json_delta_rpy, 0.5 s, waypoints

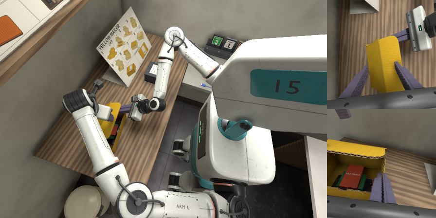R 547 -117 98, 82 -2 -58, -2 -100 1, 2. L 566 -17 222, 8 -26 -96, -100 2 -9, 76. Base. Camera 309 239 874, 0 -47 -88, -98 -16 9

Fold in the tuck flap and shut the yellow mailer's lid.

{"right": {"position": {"x": 1.3, "y": -0.5, "z": 1.4}, "rotation": {"roll": -0.2, "pitch": 0.7, "yaw": -0.5}, "grip": 0.00}, "left": {"position": {"x": -2.2, "y": 0.6, "z": -53.3}, "rotation": {"roll": 0.2, "pitch": 3.3, "yaw": 0.0}, "grip": 0.54}, "base": {"forward": 0.4, "left": -0.3, "turn_left": 0.0}}
